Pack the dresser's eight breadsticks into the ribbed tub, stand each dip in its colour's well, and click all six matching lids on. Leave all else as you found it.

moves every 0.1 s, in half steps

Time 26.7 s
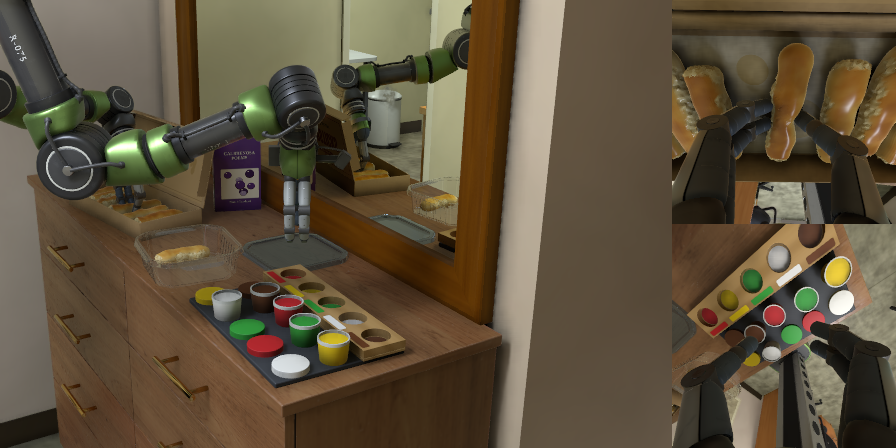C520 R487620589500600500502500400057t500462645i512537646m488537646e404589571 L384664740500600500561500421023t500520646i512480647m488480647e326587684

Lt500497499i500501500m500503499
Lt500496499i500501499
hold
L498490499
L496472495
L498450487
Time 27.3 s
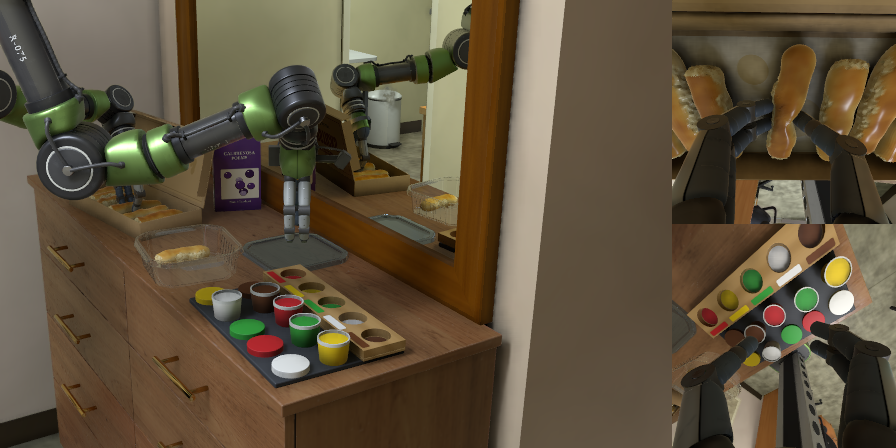C520 R487620589500600500502500400057t500462645i512537646m488537646e404589571 L384663740500600500561500421020t500518645i512480646m488480647e325587684

L501432473
L513424452497502498500
L528422429495502497500
L545434408495504497500
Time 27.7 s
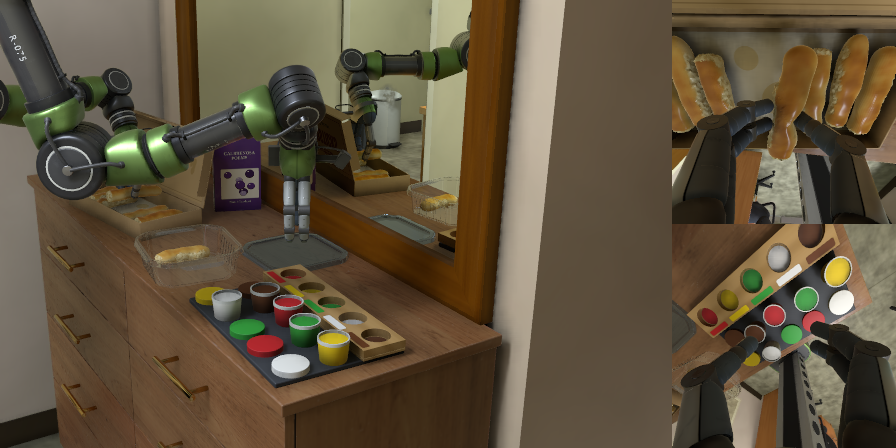C520 R487620589500600500502500400057t500462645i512537646m488537646e404589571 L386651733501600499560499420020t500518645i512480646m488480647e323589679

L560450396495504497500
L567468389495506497500
L572480387
L573490385497506498500
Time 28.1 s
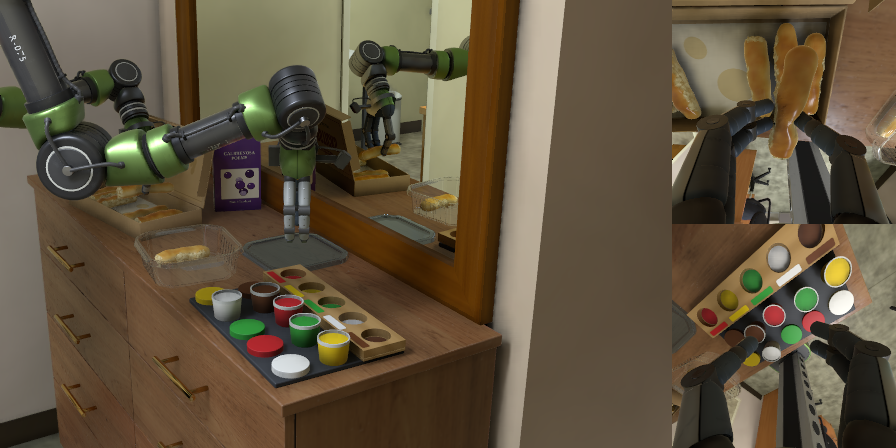C520 R487620589500600500502500400057t500462645i512537646m488537646e404589571 L397645716502600497558496419020t500518645i512480646m488481647e323590672

L577492387497508498500
L577494387495510497500
L579492388492510498500
L576492389492510498500
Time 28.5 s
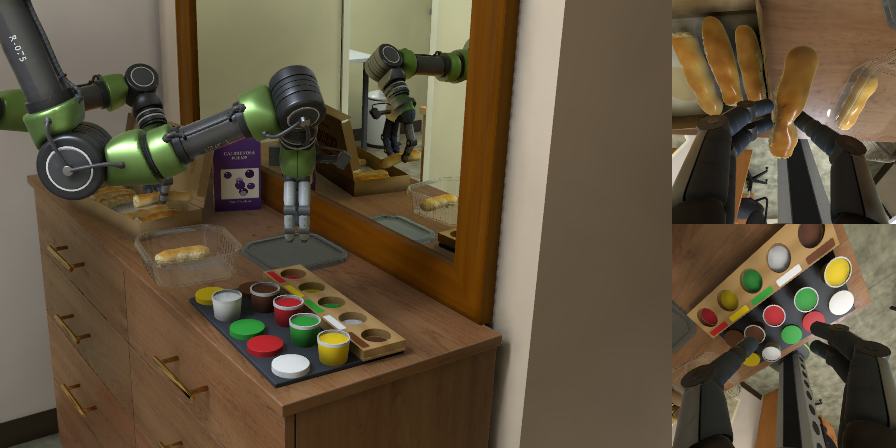C520 R487620589500600500502500400057t500462645i512537646m488537646e404589571 L410644697502600494554494416020t500518645i512480646m488481647e326590669

L574490388492510498500
L569490385493510496500
L566488381491510495500
L563488379492510493500
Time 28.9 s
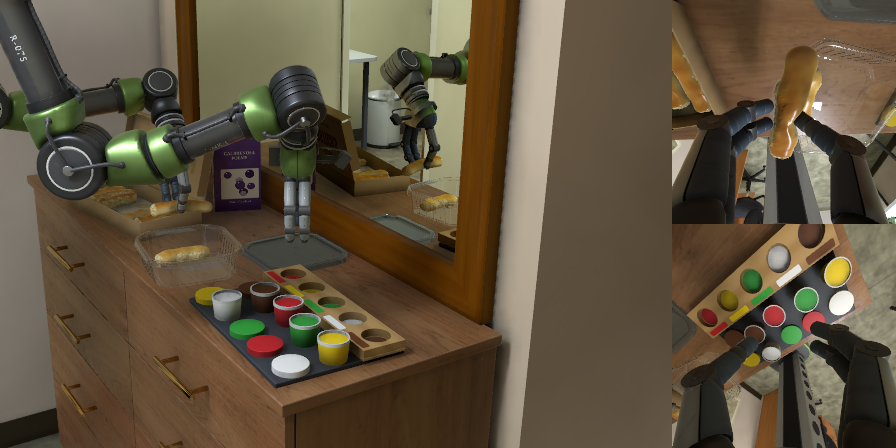C520 R487620589500600500502500400057t500462645i512537646m488537646e404589571 L423642679503599490549490414020t500517645i512480646m488481647e332589667

L558490379492508493500
L551490389493506492500i500501500
L539492405495506493500
L525492431
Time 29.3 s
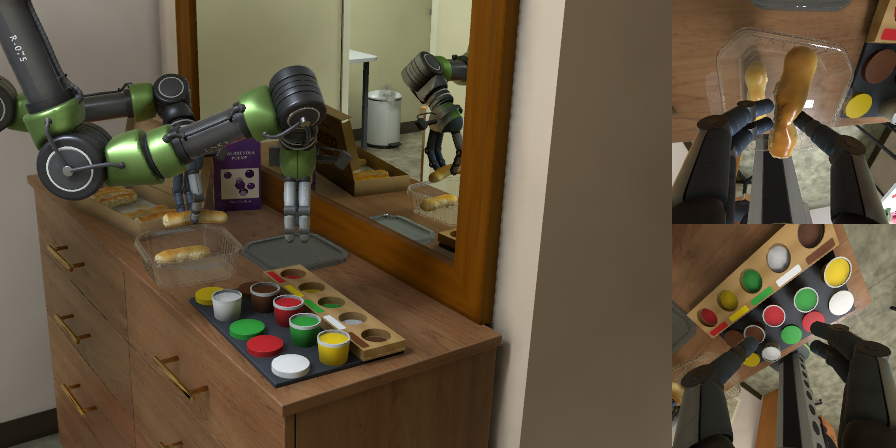C520 R487620589500600500502500400057t500462645i512537646m488537646e404589571 L433641660506599487545486412020t500517645i512480646m488481647e337588663

L513494461497502496500
hold
hold
L497498501498500499500
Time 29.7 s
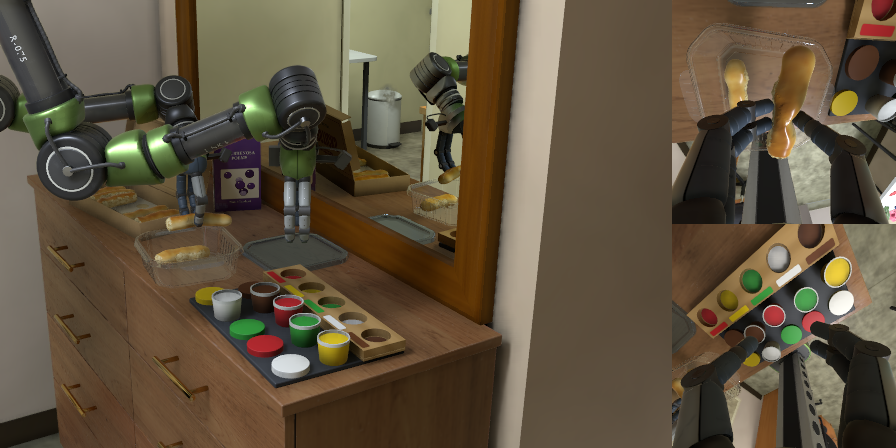C520 R487620589500600500502500400057t500462645i512537646m488537646e404589571 L435640655507599486544484412020t500517645i512480646m488481647e338588662

hold
hold
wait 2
L496498503
hold
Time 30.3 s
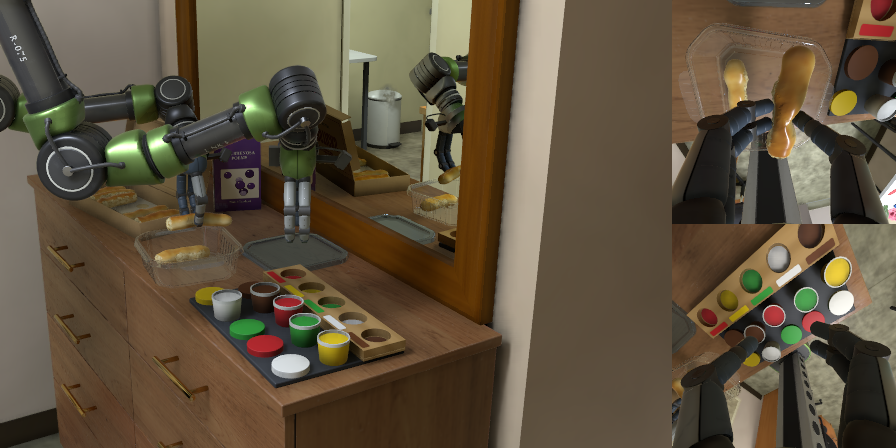C520 R487620589500600500502500400057t500462645i512537646m488537646e404589571 L435640655507599485544484412020t500517645i512480646m488481647e338588662

hold
hold
hold
L495508497493498496500
L492516493486498492500
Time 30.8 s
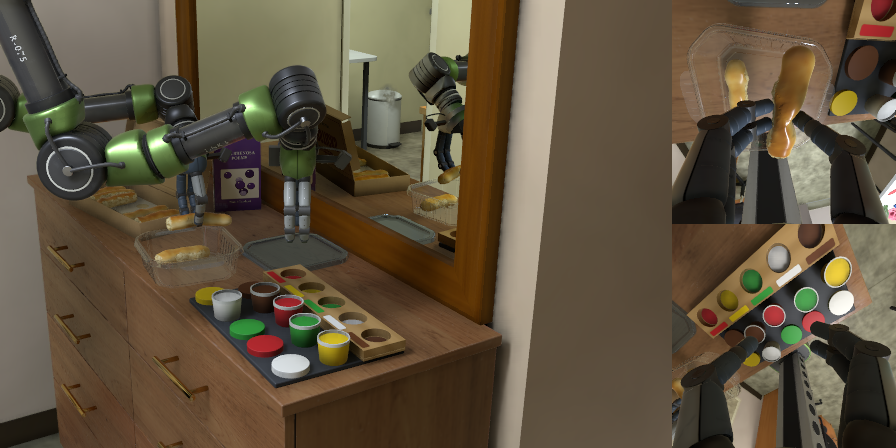C520 R487620589500600500502500400057t500462645i512537646m488537646e404589571 L435640655508599485544483412020t500517645i512480646m488481647e337588662

L489530487476496489500
L487538482470496483500
L488552477469494485500
L491564475474494485500
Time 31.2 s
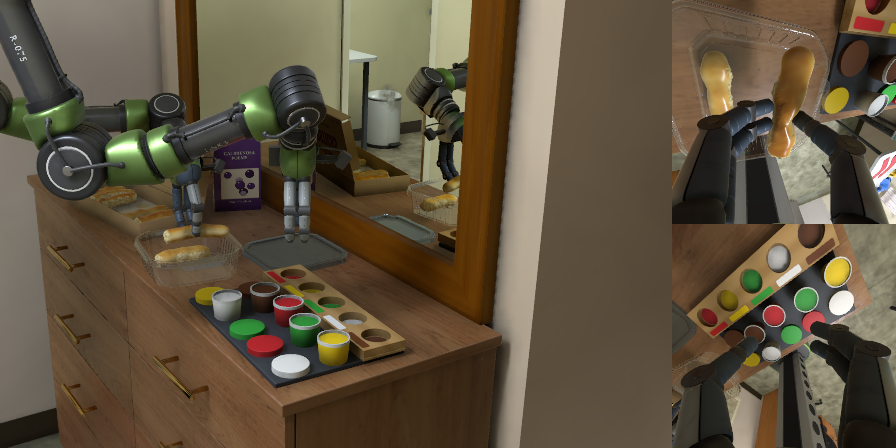C520 R487620589500600500502500400057t500462645i512537646m488537646e404589571 L434646652515594471544467416020t500517645i512480646m488481647e333589663

L499572477
L504576477
L506564481
L503548486
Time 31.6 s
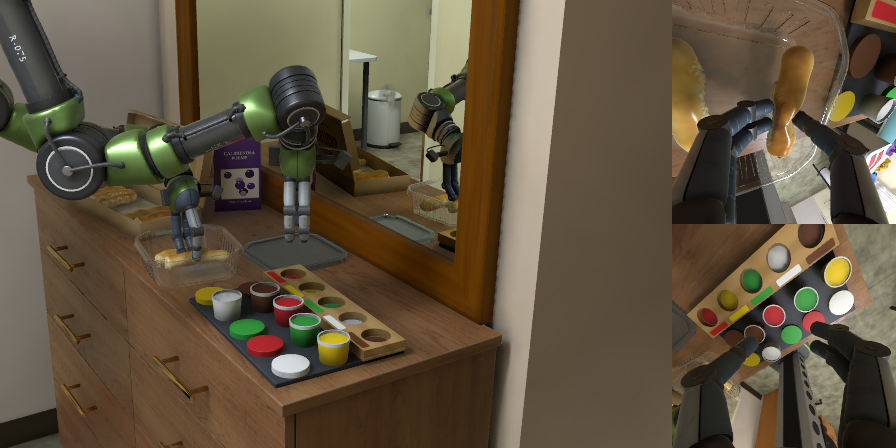C520 R487620589500600500502500400057t500462645i512537646m488537646e404589571 L434659648519592465544460420020t500517645i512480646m488481647e335588663

L500528491
hold
hold
hold
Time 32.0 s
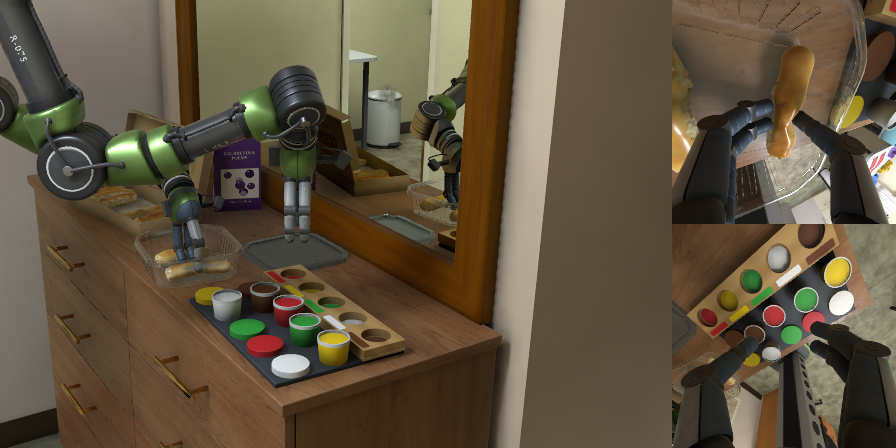C520 R487620589500600500502500400057t500462645i512537646m488537646e404589571 L435662647520592465544460420020t500517645i512480646m488481647e336588663

L497498501
hold
Lt500499500
L497494501t500503500i500498500m500499500
L496490503t500507500i500496500m500495500
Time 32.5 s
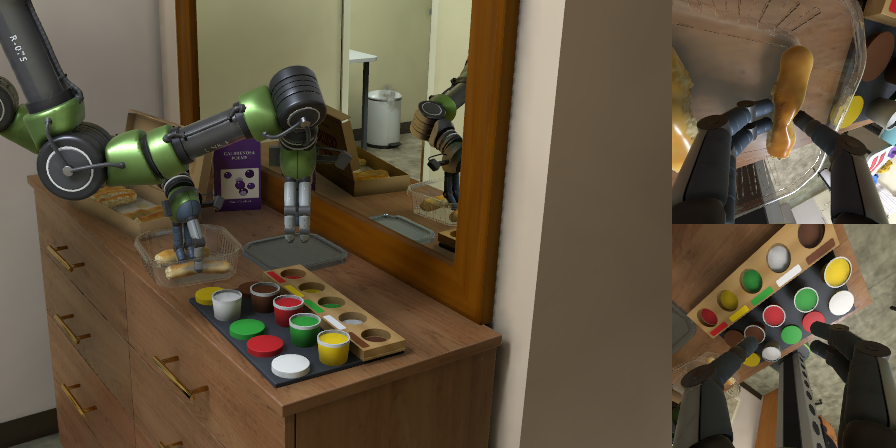C520 R487620589500600500502500400057t500462645i512537646m488537646e404589571 L435662647520592465544460420022t500519645i512479646m488480647e337588663

L495484504t500508500i500495500m500495500
L494474506t500506500m500496499
L492460509m500498500
L488442521503500502500t500501500
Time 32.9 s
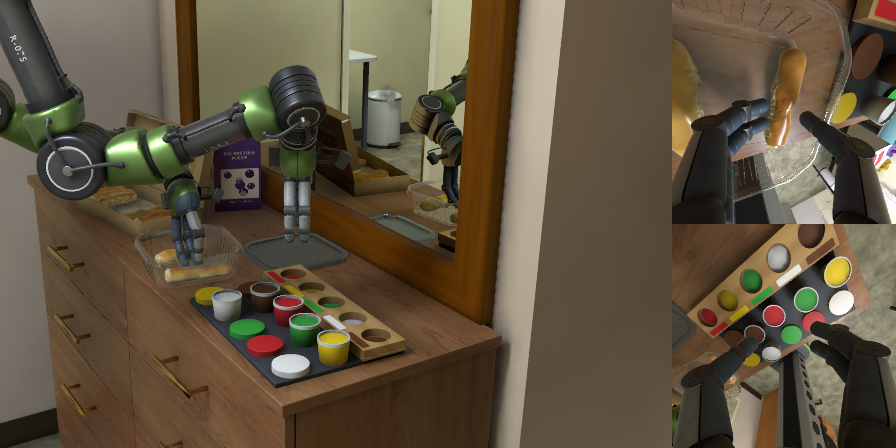C520 R487620589500600500502500400057t500462645i512537646m488537646e404589571 L434658648520592465544460420034t500526645i512475646m488475647e335589663

L482426540507500504500
L471420564509500508500
L457430588513498510500
L448452606514496512500
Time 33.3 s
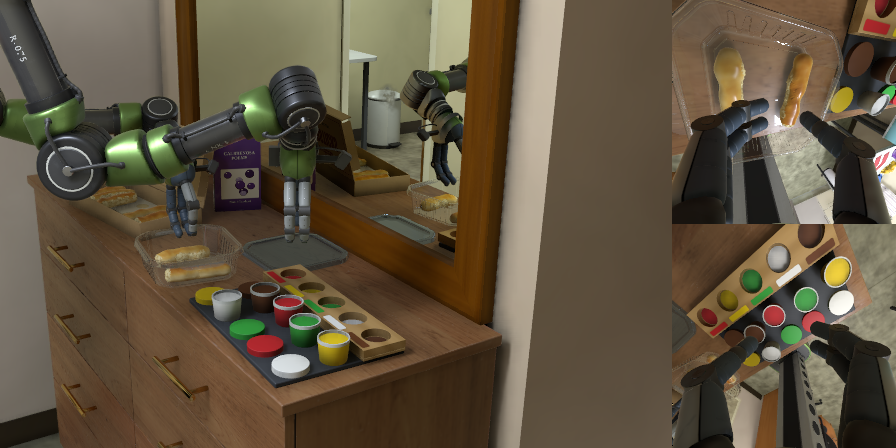C520 R487620589500600500502500400057t500462645i512537646m488537646e404589571 L430646659516594470546466418034t500526645i512475646m488475647e331590664

L442474616514494512500
L436496618514494512500
L434510619514494512500
L432516618514492512500
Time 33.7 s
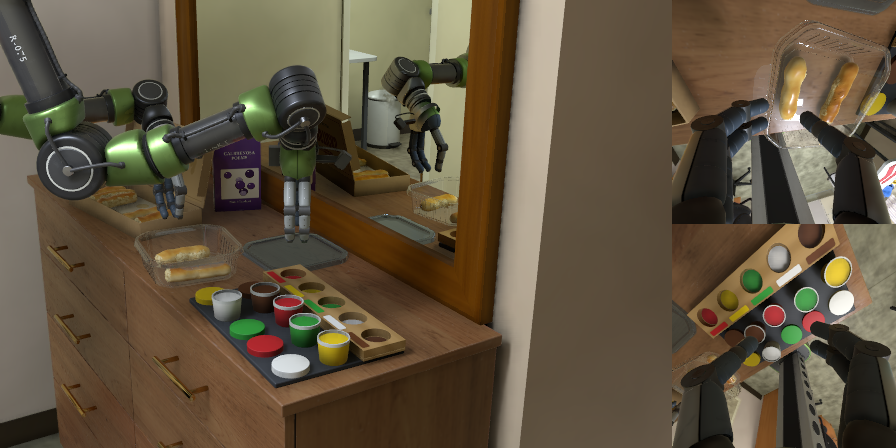C520 R487620589500600500502500400057t500462645i512537646m488537646e404589571 L419645678511597478551476417034t500526645i512475646m488475647e327590666

L430518617515490513500
L428518616515490513500
L425514614516490512500
L422508615515488511500
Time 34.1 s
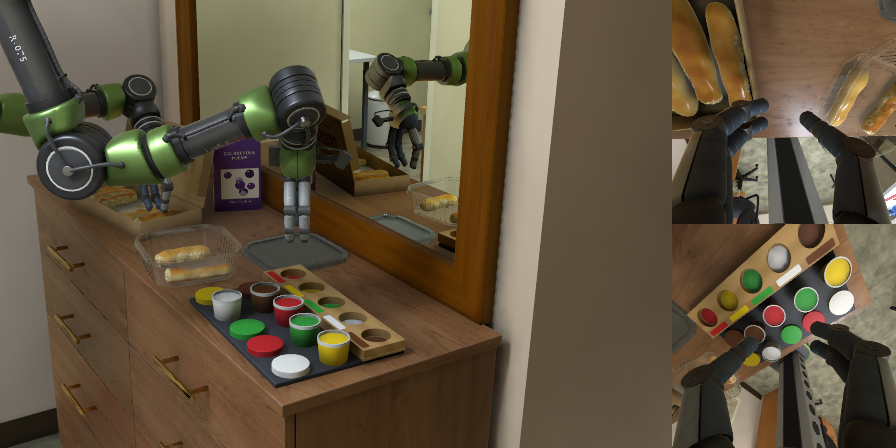C520 R487620589500600500502500400057t500462645i512537646m488537646e404589571 L407648697505599486557486419034t500526645i512475646m488475647e324591669

L419500613516488509500
L418492610516486509500
L417484607517486507500
L423482597515488506500
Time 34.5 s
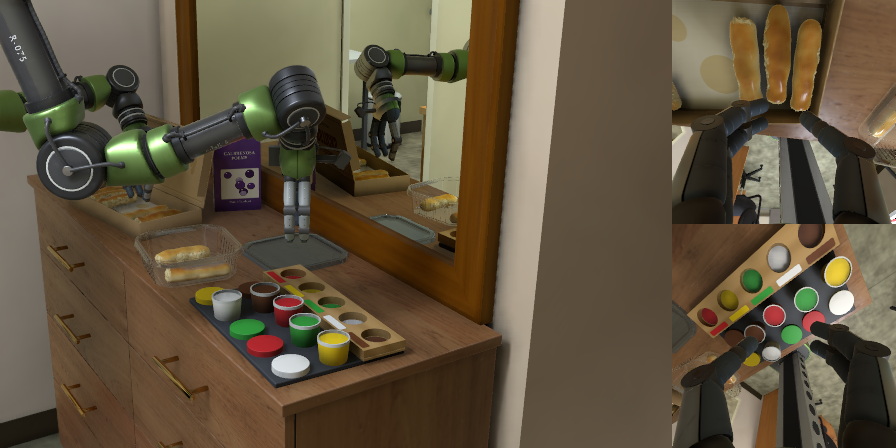C520 R487620589500600500502500400057t500462645i512537646m488537646e404589571 L394647716501600495564495423034t500526645i512475646m488475647e321591671

L433482582513490505500
L452486558510492503500
L473490533
hold
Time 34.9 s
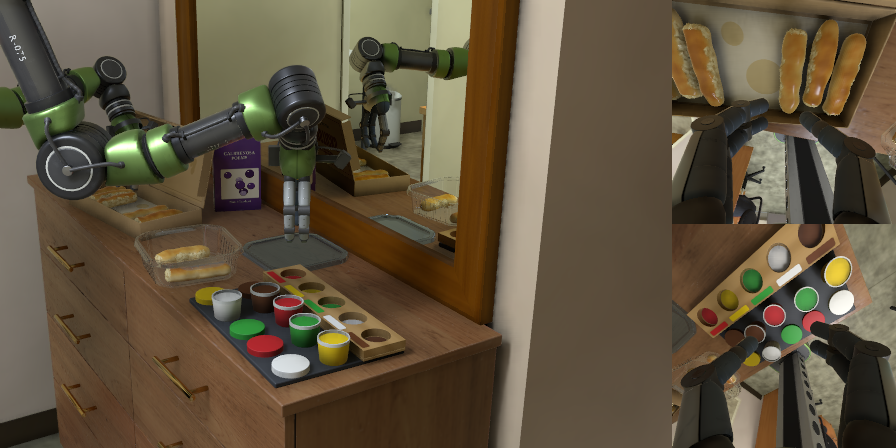C520 R487620589500600500502500400057t500462645i512537646m488537646e404589571 L386645725500600500567500426034t500526645i512475646m488475647e319591672

hold
hold
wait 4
L499500497
hold
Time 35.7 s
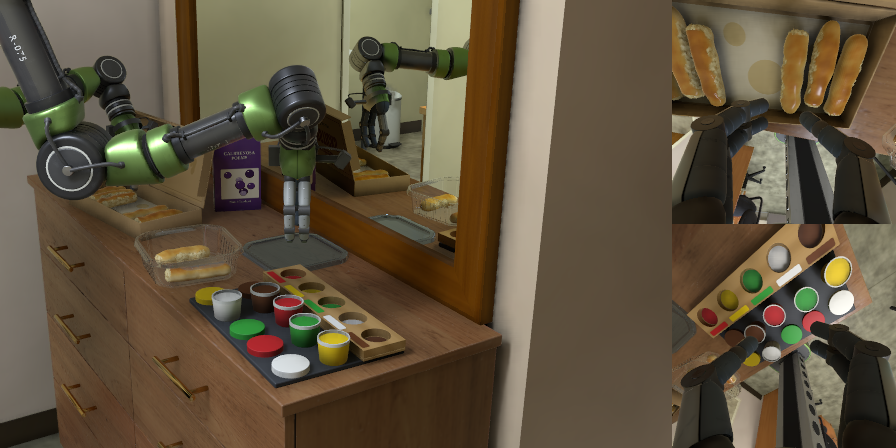C520 R487620589500600500502500400057t500462645i512537646m488537646e404589571 L386644725500600500567500426034t500526645i512475646m488475647e319591672

hold
L498498499
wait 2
L503518506497500496500t500508500i500491500m500492500
L509538517494498494500t500512500i500488500m500488500
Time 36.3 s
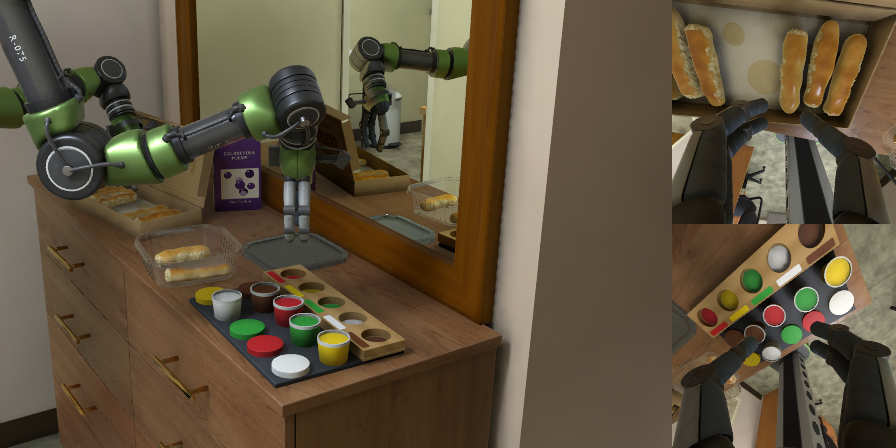C520 R487620589500600500502500400057t500462645i512537646m488537646e404589571 L387645725500600500567500426037t500528646i512473646m488474647e319591672

L516564525490498490500t500510500
L519574531488496489500
L516572525490498490500
L511562518
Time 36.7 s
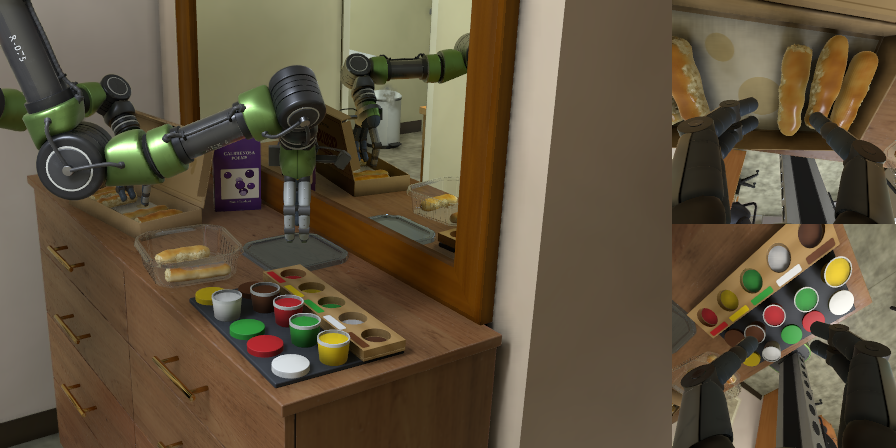C520 R487620589500600500502500400057t500462645i512537646m488537646e404589571 L390656730506600494568492427057t500537646i512464646m488464647e323589678

L504550509497500496500
L501540503
L500524500
L498512499
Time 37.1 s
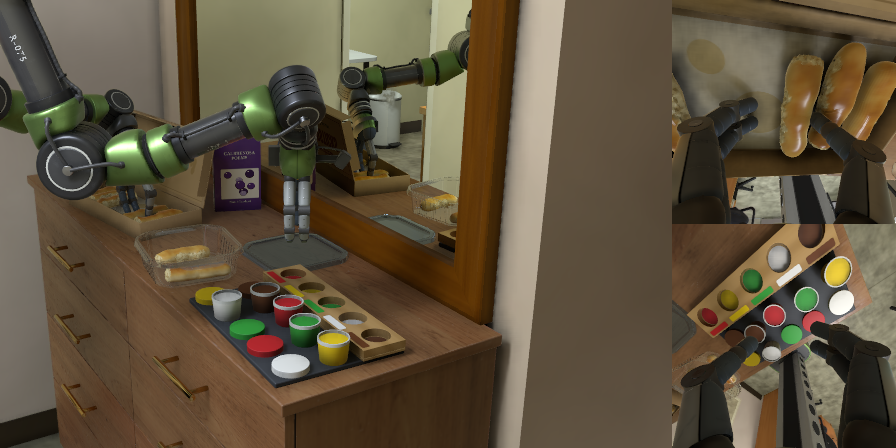C520 R487620589500600500502500400057t500462645i512537646m488537646e404589571 L391663731507599492568490427057t500537645i512464646m488463647e324588681

L498504499
hold
hold
L494504503496500495500t500495500i500505500m500505500
L489504508493500492500
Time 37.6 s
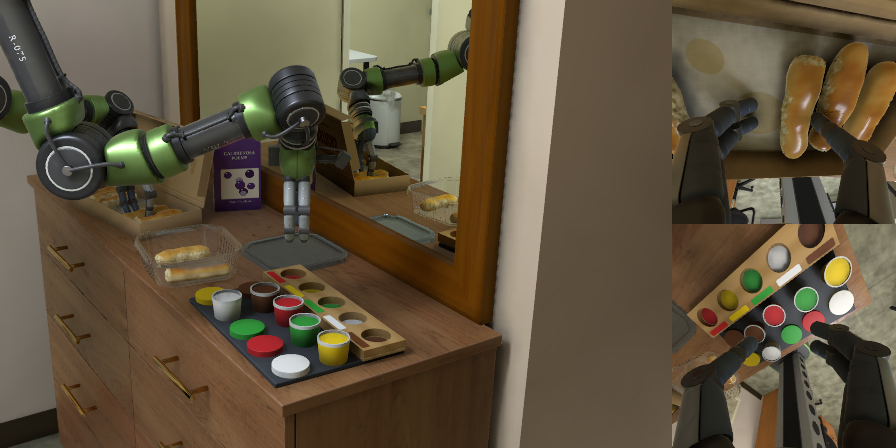C520 R487620589500600500502500400057t500462645i512537646m488537646e404589571 L391664731507599492568489427056t500537645i512464646m488464646e325588681

L488504509490500490500t500495500
L489504508t500495500i500505500m500505500
L494504503494500494500i500504501m500504501
Lt500496499i500502500m500501500
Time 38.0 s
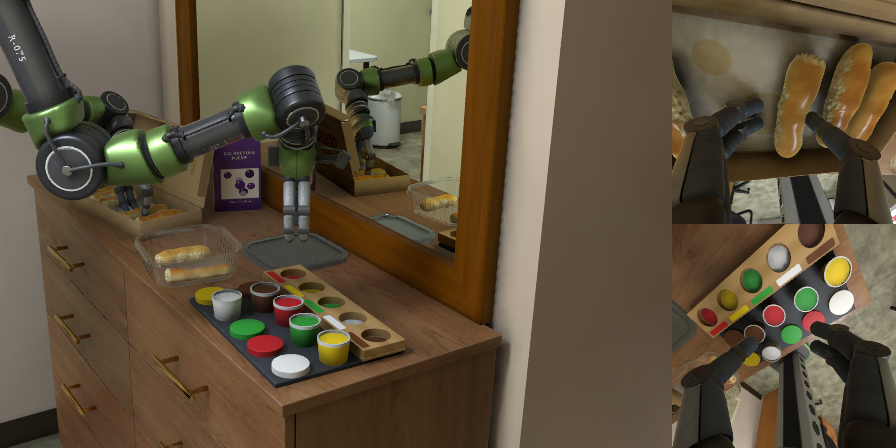C520 R487620589500600500502500400057t500462645i512537646m488537646e404589571 L389663732512599488567484428044t500531646i512470646m488470646e324588683

L498504499t500493499i500504500m500504500
L498504499498500499500t500491498i500506499m500506499
Lt500492498i500506499m500506499
Lt500504501i500499501m500499501
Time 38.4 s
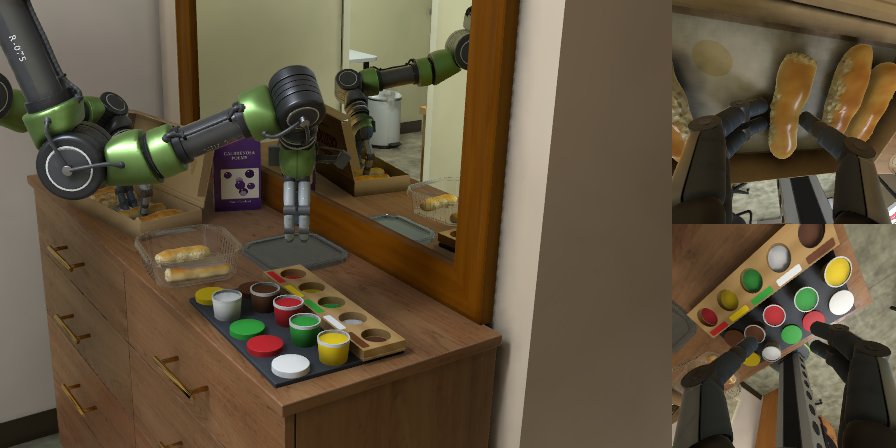C520 R487620589500600500502500400057t500462645i512537646m488537646e404589571 L389664733512598488567483428031t500523644i512475645m488475645e324588683

Lt500507502i500496502m500496502
Lt500508502i500495502m500495502
L497502498t500503501i500495502m500495502
Lt500500499i500495502m500495502
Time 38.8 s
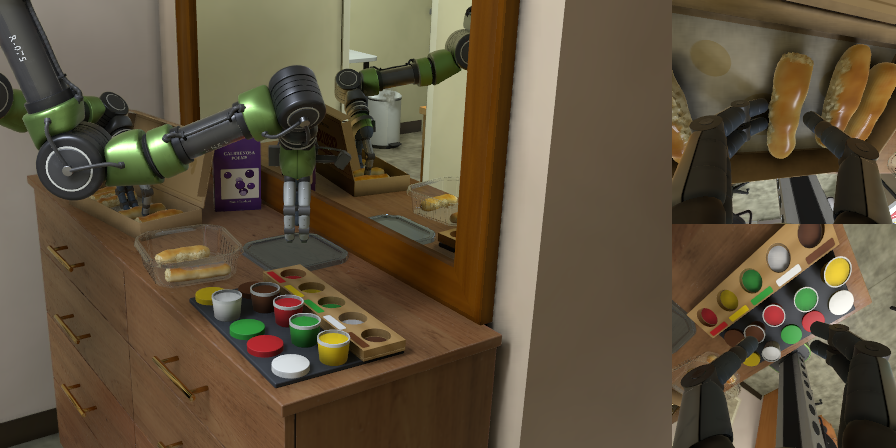C520 R487620589500600500502500400057t500462645i512537646m488537646e404589571 L389663732512598488567482428039t500530646i512474646m488474646e324588683

Lt500499500i500494502m500494502
L499502497506500506500t500497499i500500501m500500501
L501500494518500517500t500494499i500503499m500503499
L504500493524500523500t500491498i500506499m500506499
L504500493522500519500t500500501i500498500m500499500
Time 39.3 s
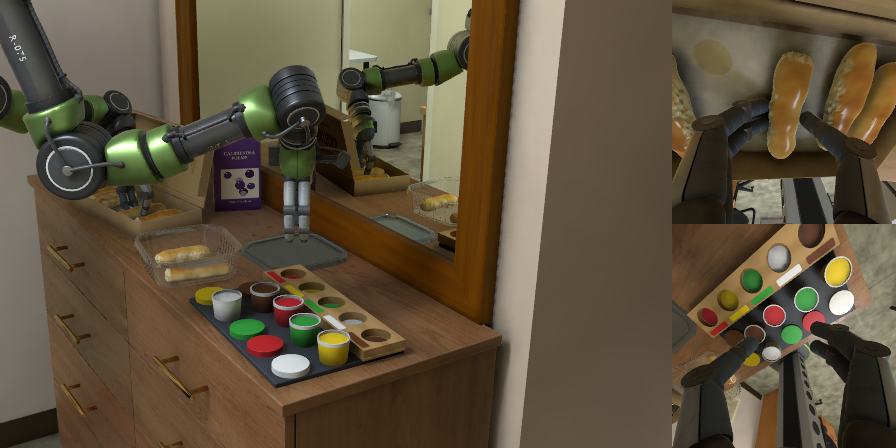C520 R487620590500600500502500400057t500462645i512537646m488537646e404589571 L390664732505600495568492427031t500524644i512477646m488477646e324588681

L502500497514500512500t500503501
Lm500496501
Lm500498500
Lm500499500
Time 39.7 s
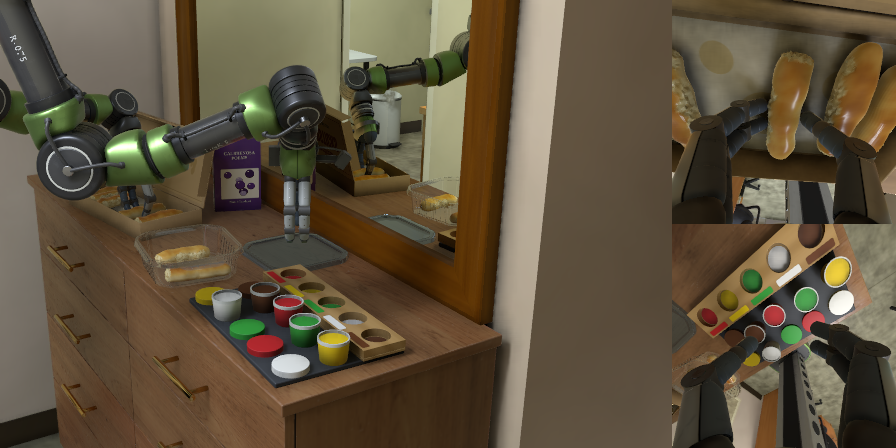C520 R487620589500600500502500400057t500462645i512537646m488537646e404589571 L390664732500600500568501427036t500527645i512474646m488474647e325589679

hold
hold
L500498500500504500500t500496500i500504500m500504500
L501498498498508499500t500495500i500505500m500505500
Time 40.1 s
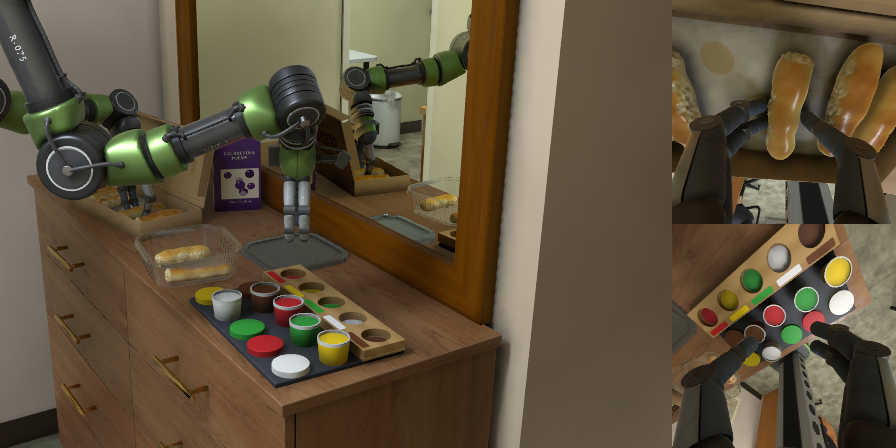C520 R487620589500600500502500400057t500462645i512537646m488537646e404589571 L390664732500600500568500427035t500527645i512474646m488475646e325589679

Lt500495500
L500500500t500495500i500505500m500505500
L497500501500502500500t500495500i500505500m500505500
Li500505500m500505500
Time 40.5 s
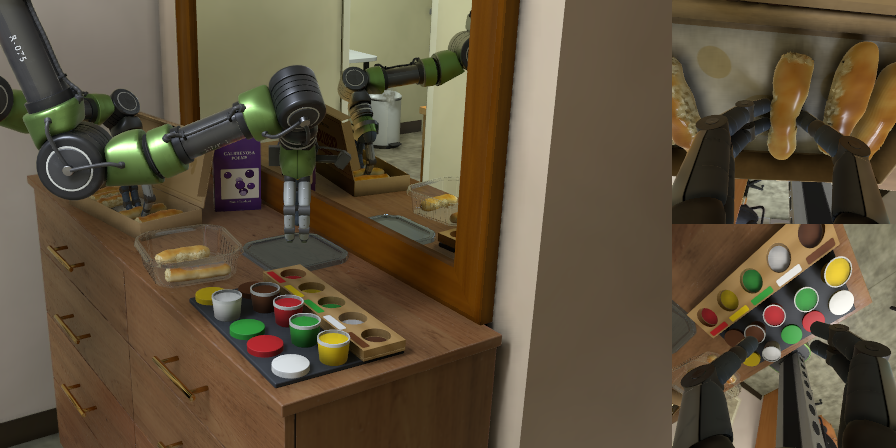C520 R487620589500600500502500400057t500462645i512537646m488537646e404589571 L390664732500600500566500425025t500521646i512479647m488479647e326588680

L498498499t500497499i500502499m500502499
Lt500497499i500503499m500503499
Lt500497499
hold
L497490498
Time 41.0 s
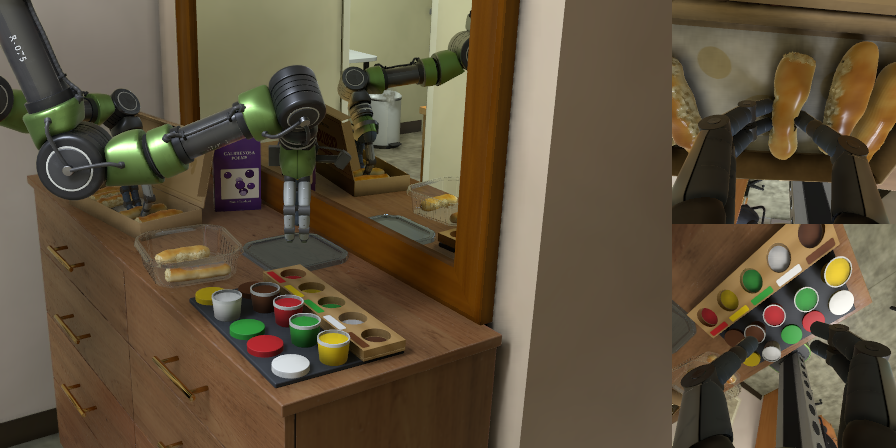C520 R487620589500600500502500400057t500462645i512537646m488537646e404589571 L390664732500600500565500424021t500519645i512481647m488481647e326588680

L495472497
L495450488
L502434476
L514424455502502501500
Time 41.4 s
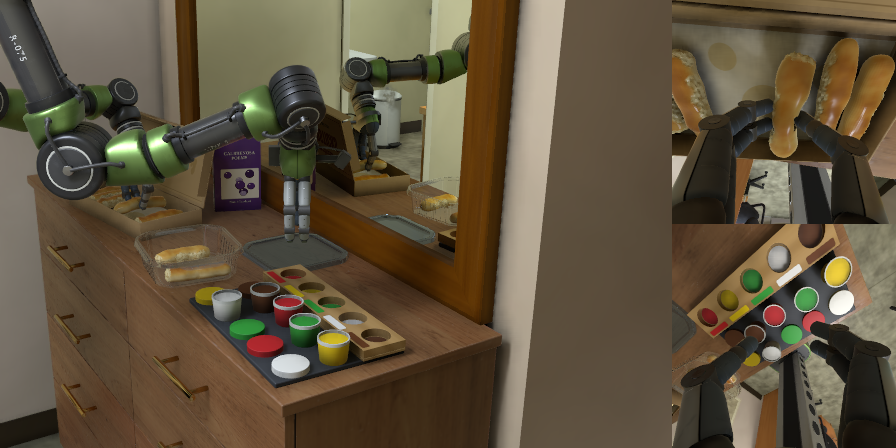C520 R487620590500600500502500400057t500462645i512537646m488537646e404589571 L391656730500600500565500424021t500519645i512481647m488481646e324589678

L529418432
L543426412502504501500
L553440397499506502500
L560460389497508501500
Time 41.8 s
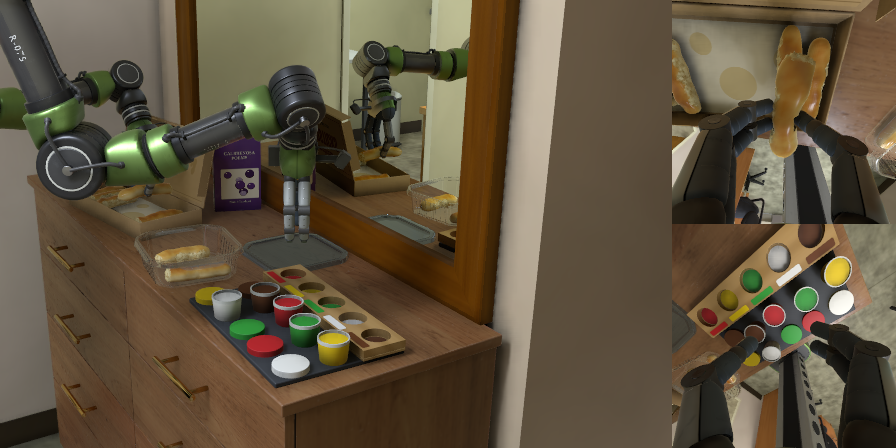C520 R487620589500600500502500400057t500462645i512537646m488537646e404589571 L398645716499600501563502423021t500519645i512481647m488481646e322591672

L566476386497510501500
L571488386496512500500
L574494388494514499500
L574496388492516498500
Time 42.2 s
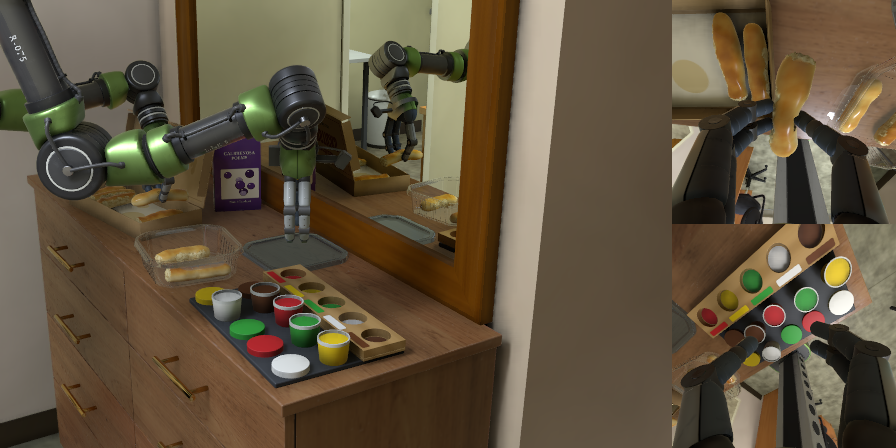C520 R487620589500600500502500400057t500462645i512537646m488537646e404589571 L410643697499600499558500419021t500519645i512481646m488482646e325591668

L572496387492516498500
L569492385493518496500
L564492385492518493500
L563488384493520492500
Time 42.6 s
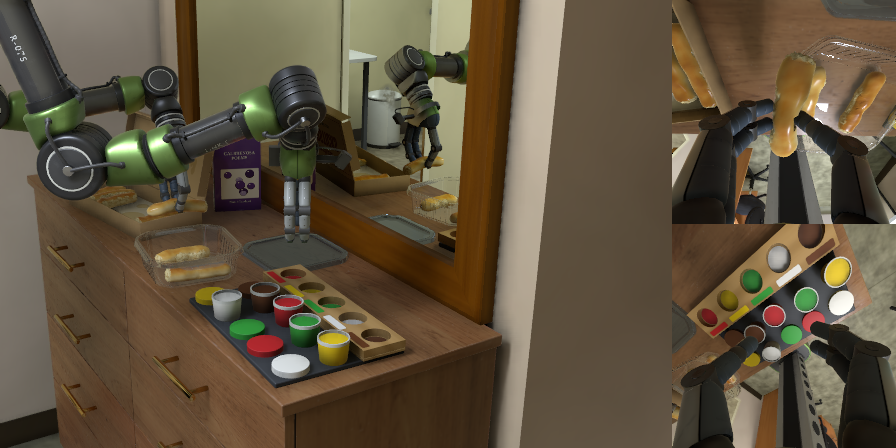C520 R487620589500600500502500400057t500462645i512537646m488537646e404589571 L422642678500600496549496413020t500519645i512481646m488482646e331589666

L559490382491520491500
L554488391493518492500
L543490407492514493500
L530492434494510494500
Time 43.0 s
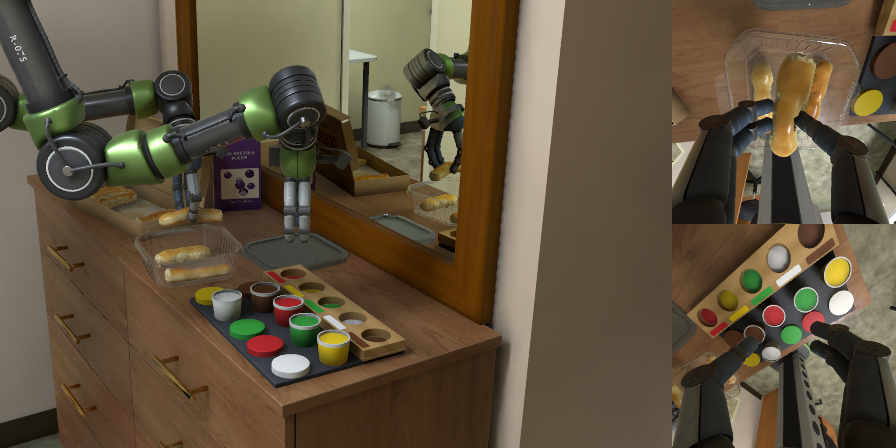C520 R487620589500600500502500400057t500462645i512537646m488537646e404589571 L432640661503600492540491409020t500519645i512481646m488482646e337588663

hold
L503498486
hold
hold
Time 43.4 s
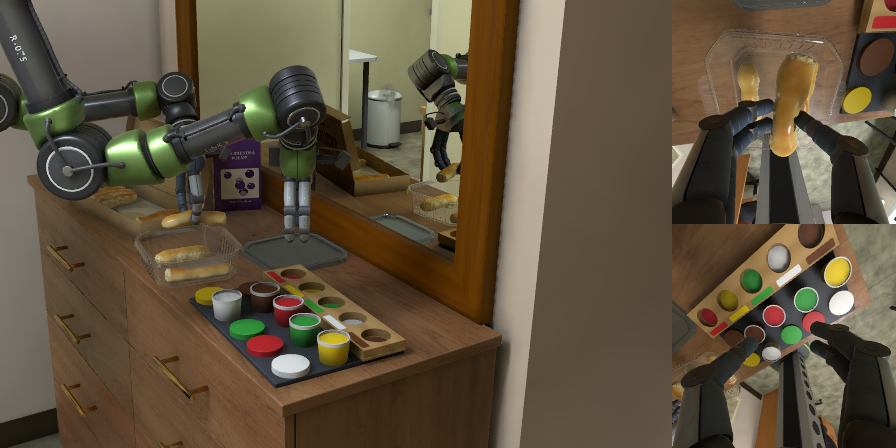C520 R487620589500600500502500400057t500462645i512537646m488537646e404589571 L433640658504599491539490408020t500519645i512481646m488482646e339587663

hold
L497498501
hold
hold
L496498503
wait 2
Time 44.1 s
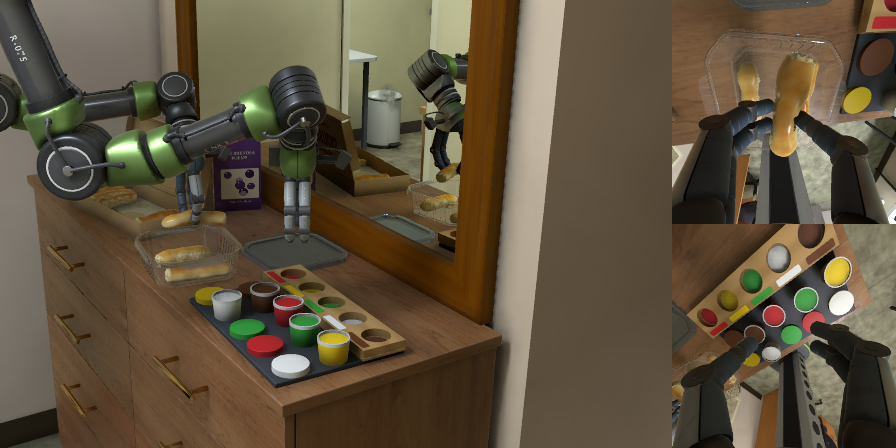C520 R487620589500600500502500400057t500462645i512537646m488537646e404589571 L433640658504599490539489408020t500519645i512481646m488482646e339587663

hold
L497498501
hold
L497500501
L491512500493496496500
L488528498485492494500
L482552495478488490500
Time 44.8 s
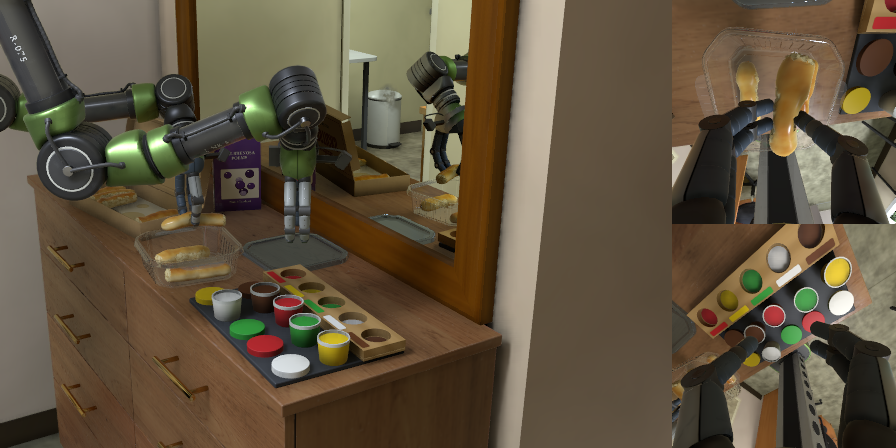C520 R487620589500600500502500400057t500462645i512537646m488537646e404589571 L433642658506599488540486409020t500519645i512481646m488482646e337588663

L483570493476486489500
L488586489482490492500
L495590488
L501578487
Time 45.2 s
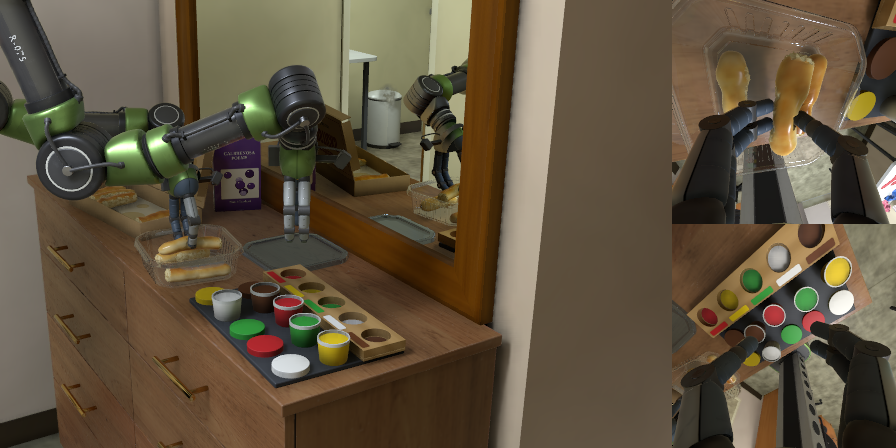C520 R487620589500600500502500400057t500462645i512537646m488537646e404589571 L431655656511597477545474414020t500519645i512481646m488482646e334589663

L501558489
L499534493
hold
hold
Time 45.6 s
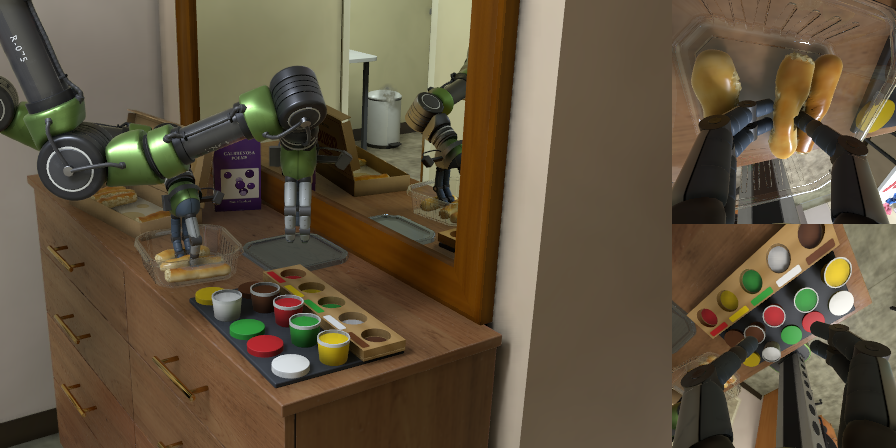C520 R487620589500600500502500400057t500462645i512537646m488537646e404589571 L432663655512597477544474414020t500519645i512481646m488482646e336588663

hold
hold
hold
L497496501t500499500i500501500m500501500
L497492501t500502500i500498500m500498500
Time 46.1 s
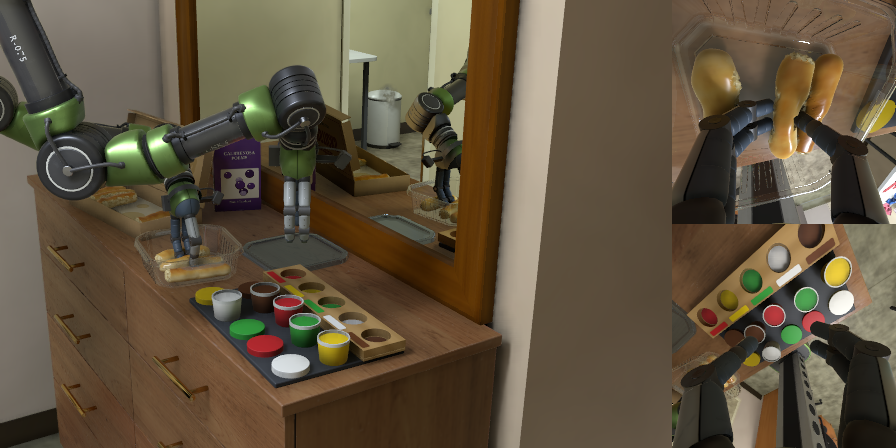C520 R487620589500600500502500400057t500462645i512537646m488537646e404589571 L432662655512597477544474414020t500519645i512481647m488482646e336588663

L496486503t500506500i500495500m500494500
L495478504t500507500i500494500m500494500
L493464508
L492448514502498501500
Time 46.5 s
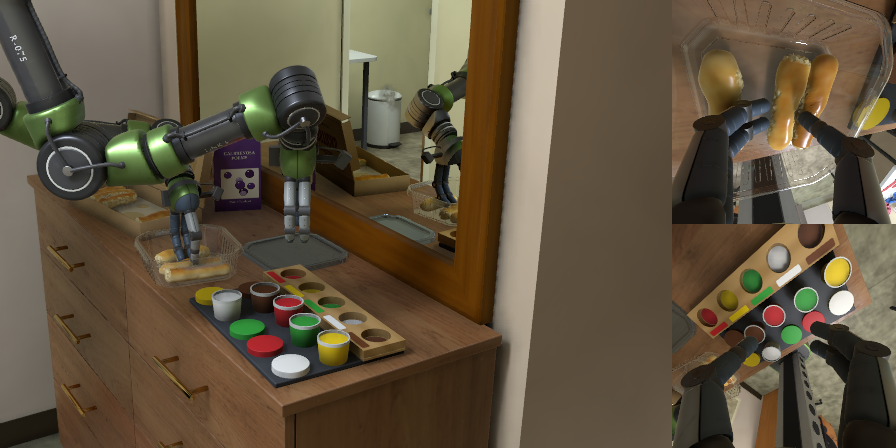C520 R487620589500600500502500400057t500462645i512537646m488537646e404589571 L431659655512597477544474414032t500525645i512476647m488476647e335588663

L487428536505498503500
L478418559509496505500
L466426589510494506500
L455446610511490509500
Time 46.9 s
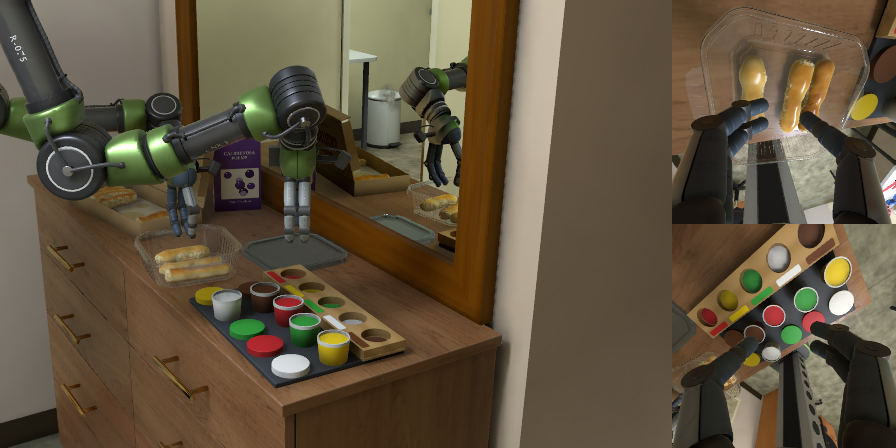C520 R487620589500600500502500400057t500462645i512537646m488537646e404589571 L429648663510598481547478414034t500526645i512475647m488475647e332589664

L447468624510488510500
L441484630509488509500
L437496630509488509500
L435502629511486509500
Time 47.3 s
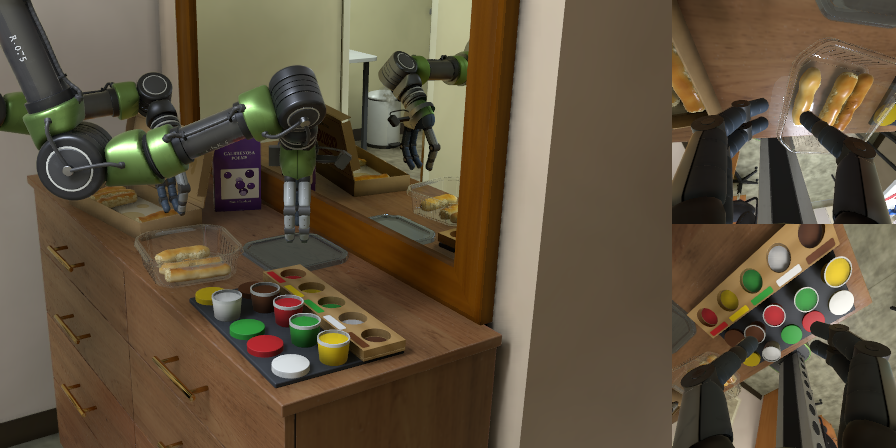C520 R487620589500600500502500400057t500462645i512537646m488537646e404589571 L419644684507599486553485417034t500526645i512475647m488475647e329590668

L430504626511486509500
L424502623513484510500
L418500617514484508500
L415500611514484508500
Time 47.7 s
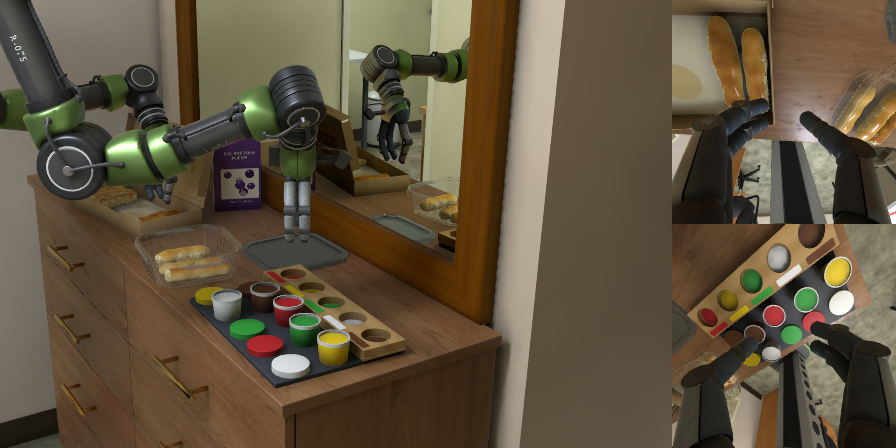C520 R487620589500600500502500400057t500462645i512537646m488537646e404589571 L408644705503600493561493421034t500526645i512475647m488475647e326590671

L422500594513486505500
L435498576511490504500
L457498547
hold
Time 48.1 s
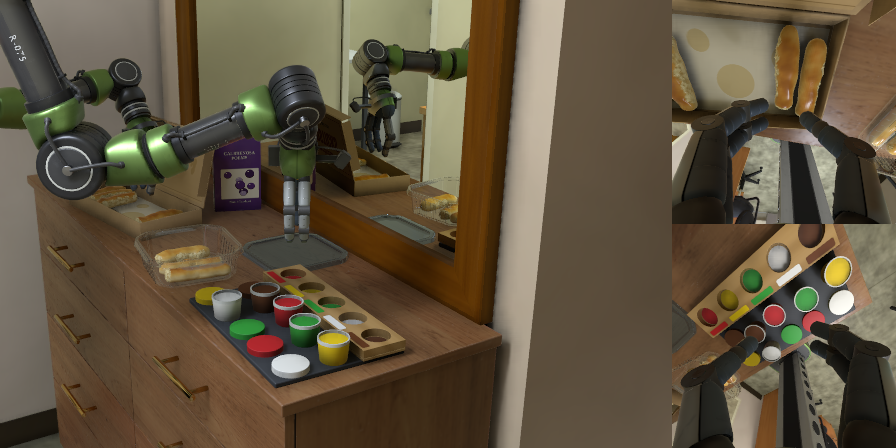C520 R487620589500600500502500400057t500462645i512537646m488537646e404589571 L396644718501600499566499425034t500526645i512475647m488475647e322591672

L492498507502498501500
hold
hold
hold
